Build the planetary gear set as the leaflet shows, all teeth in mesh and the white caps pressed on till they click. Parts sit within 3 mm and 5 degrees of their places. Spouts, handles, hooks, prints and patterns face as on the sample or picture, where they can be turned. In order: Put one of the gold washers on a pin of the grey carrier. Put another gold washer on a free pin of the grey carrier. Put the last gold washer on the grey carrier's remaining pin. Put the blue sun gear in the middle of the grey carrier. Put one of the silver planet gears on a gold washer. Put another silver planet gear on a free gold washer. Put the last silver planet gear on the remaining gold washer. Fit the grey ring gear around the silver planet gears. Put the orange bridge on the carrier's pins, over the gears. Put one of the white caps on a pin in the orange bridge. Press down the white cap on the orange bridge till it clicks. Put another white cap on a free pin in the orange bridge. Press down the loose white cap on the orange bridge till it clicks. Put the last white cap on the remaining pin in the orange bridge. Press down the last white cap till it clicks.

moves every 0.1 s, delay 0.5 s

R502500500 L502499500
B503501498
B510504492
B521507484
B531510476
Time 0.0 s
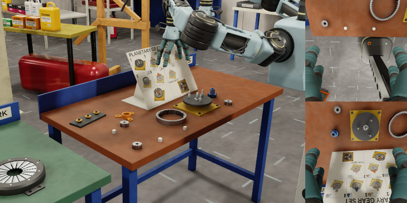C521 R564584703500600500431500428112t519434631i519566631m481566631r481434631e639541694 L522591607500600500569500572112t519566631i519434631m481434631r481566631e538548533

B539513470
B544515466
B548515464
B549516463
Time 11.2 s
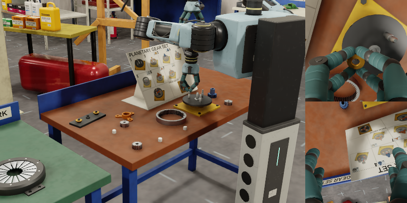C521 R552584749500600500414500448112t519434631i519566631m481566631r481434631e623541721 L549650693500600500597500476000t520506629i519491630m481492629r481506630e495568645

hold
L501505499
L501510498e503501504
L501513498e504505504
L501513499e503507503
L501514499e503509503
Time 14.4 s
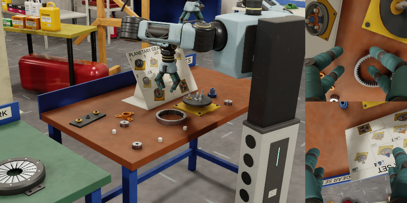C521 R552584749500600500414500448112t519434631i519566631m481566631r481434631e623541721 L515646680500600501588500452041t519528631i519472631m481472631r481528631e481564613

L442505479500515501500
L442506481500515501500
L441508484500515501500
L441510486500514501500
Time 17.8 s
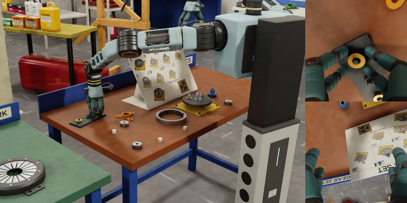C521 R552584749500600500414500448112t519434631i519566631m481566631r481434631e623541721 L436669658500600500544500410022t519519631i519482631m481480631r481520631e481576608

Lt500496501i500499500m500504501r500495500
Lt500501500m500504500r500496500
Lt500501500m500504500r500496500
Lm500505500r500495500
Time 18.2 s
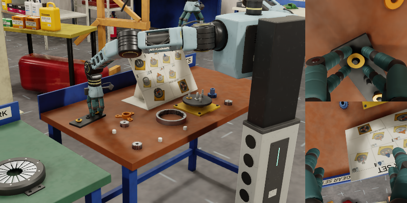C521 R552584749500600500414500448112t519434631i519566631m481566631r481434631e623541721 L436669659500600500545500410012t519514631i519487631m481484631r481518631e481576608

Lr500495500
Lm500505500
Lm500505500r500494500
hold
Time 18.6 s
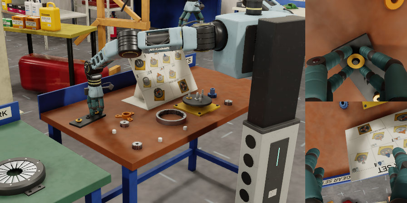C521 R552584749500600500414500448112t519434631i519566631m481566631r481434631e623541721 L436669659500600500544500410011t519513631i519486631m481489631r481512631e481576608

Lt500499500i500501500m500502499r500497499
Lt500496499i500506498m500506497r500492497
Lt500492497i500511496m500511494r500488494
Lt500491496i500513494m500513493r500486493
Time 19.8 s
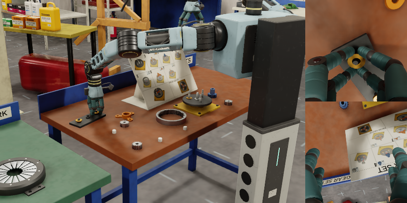C521 R552584749500600500414500448112t519434631i519566631m481566631r481434631e623541721 L436669659500600500544500410004t519510629i519490630m481495630r481507630e481576608

L535463505
L550467508500502499500
L559475510500502499500e500487480
L564483511500503499500e500491487
L566488511500503499500e502494493
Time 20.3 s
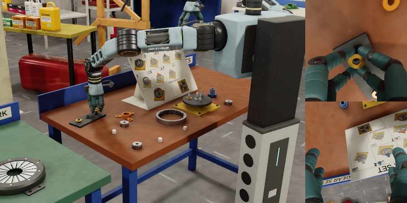C521 R552584749500600500414500448112t519434631i519566631m481566631r481434631e623541721 L438663659500600500544500410003t519510629i519490629m481495630r481507630e480572604

Re498501499 L567491511500503499500e500496499
L567492511500503499500
L567492511500503499500
L567492511499503499500
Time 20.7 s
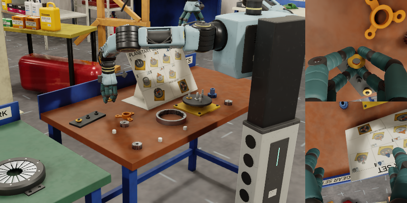C521 R552584749500600500414500448112t519434631i519566631m481566631r481434631e623541721 L460653663499600500541501409003t519510629i519490629m481495630r481507630e480567595

L567493511499503499500
L567493511500503499500e499493527
L567493511500503499500
L567492511500503499500
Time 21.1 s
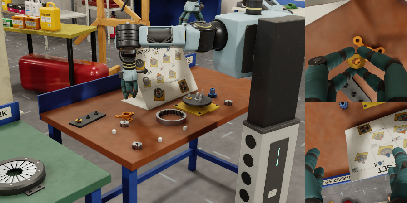C521 R552584749500600500414500448112t519434631i519566631m481566631r481434631e623541721 L481650667499600501538501408003t519510629i519491629m481495630r481507630e480566595

L568493511500503499500
L568493511500503499500e509496550
L568493511500503499500e512496552
L567493511500503499500e517498554
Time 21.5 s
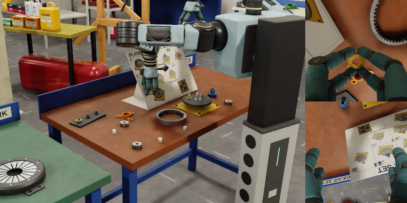C521 R552584749500600500414500448112t519434631i519566631m481566631r481434631e623541721 L508647671499600500534501406003t519510629i519491629m481495630r481507630e480564604

L567495511500503499500e523501556
L567497511e527501556
L563503510500502499500
L556510509
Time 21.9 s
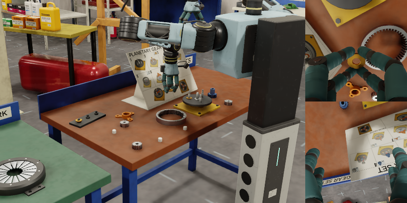C521 R552584749500600500414500448112t519434631i519566631m481566631r481434631e623541721 L529645675499600500531501405003t519510629i519491629m481495630r481507630e483562621

L539517506
L520519503
L507514500
hold
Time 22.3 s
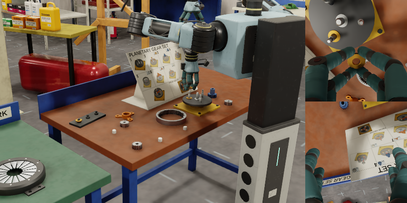C521 R552584749500600500414500448112t519434631i519566631m481566631r481434631e623541721 L555644679499600500528500404003t519510629i519491629m481495630r481507630e492563641

hold
hold
hold
hold
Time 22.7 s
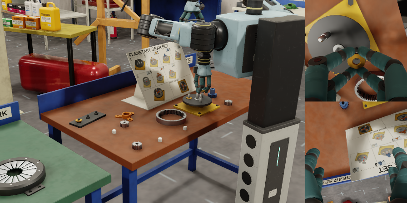C521 R552584749500600500414500448112t519434631i519566631m481566631r481434631e623541721 L562650681500600500528500404003t519510629i519491629m481495630r481507630e498567649

hold
L500500498
hold
hold
L500500499
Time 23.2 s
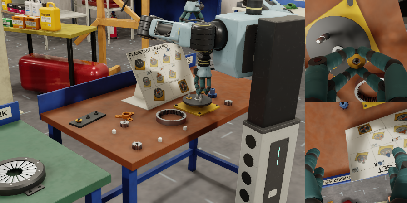C521 R552584749500600500414500448112t519434631i519566631m481566631r481434631e623541721 L563650681500600500528500404003t519510629i519491629m481495630r481507630e498568649

hold
hold
L498503499
L496507498
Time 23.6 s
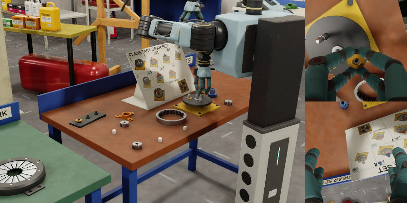C521 R552584749500600500414500448112t519434631i519566631m481566631r481434631e623541721 L562650681500600500528500404003t519510629i519491629m481495630r481507630e498568649

L496512498
L498514499
L500515499
L501515499
L501515499e503506503
L501513499
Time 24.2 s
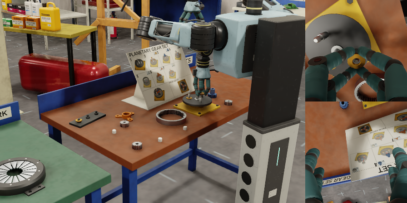C521 R552584749500600500414500448112t519434631i519566631m481566631r481434631e623541721 L561653680500600500528500404003t519510629i519491629m481495630r481507630e498569648

L500508499
L500503499
hold
hold
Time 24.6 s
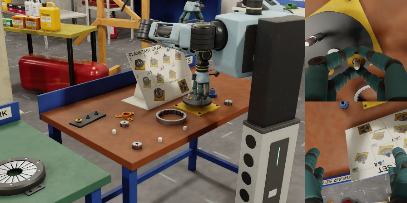C521 R552584749500600500414500448112t519434631i519566631m481566631r481434631e623541721 L561659680500600500528500404003t519510629i519491629m481495630r481507630e499572649

L500500499t499495498r500488494
L500498499t499500499i500503498m500503497r500496497
L500489499t499510501i500491501m500488500r500510500
L499478499t499517502i500483502m500478501r500519501
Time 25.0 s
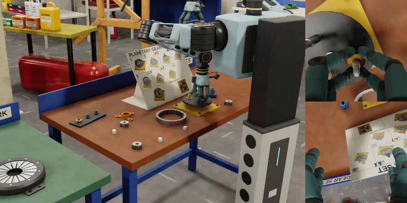C521 R552584749500600500414500448112t519434631i519566631m481566631r481434631e623541721 L561660680500600500528500404003t519510629i519491629m481495630r481507630e499573650

L495465497t500516501i500482501m500477501r500521501
L487458494i500488501r500514501
L469468489t500503500m500493500r500506500e476478468
L452484484m500498500e472486456
L442498480e470492446
L438504479
